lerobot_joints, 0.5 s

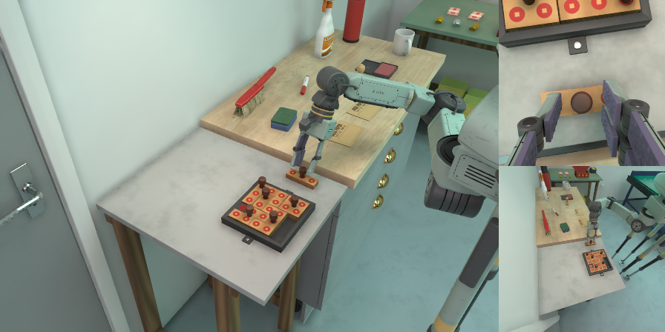R joints 66 87 -71 123 -70 89 -33, 613 48 45, -2 38 -93, 100 4 0, 39. Torso joints 618. Base. Camera 40 833 830, 55 -54 -64, -70 -71 0
{"j1.pos": 65.5, "j2.pos": 86.8, "j3.pos": -70.8, "j4.pos": 122.6, "j5.pos": -69.8, "j6.pos": 89.4, "j7.pos": -32.9, "grip.pos": 32, "t1.pos": 618.2, "forward.pos": 0.0, "left.pos": 0.0, "turn_left.pos": 0.0}

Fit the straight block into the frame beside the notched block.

{"j1.pos": 65.7, "j2.pos": 85.5, "j3.pos": -73.0, "j4.pos": 123.5, "j5.pos": -71.9, "j6.pos": 88.2, "j7.pos": -33.0, "grip.pos": 0, "t1.pos": 618.2, "forward.pos": -0.2, "left.pos": 0.0, "turn_left.pos": 0.0}
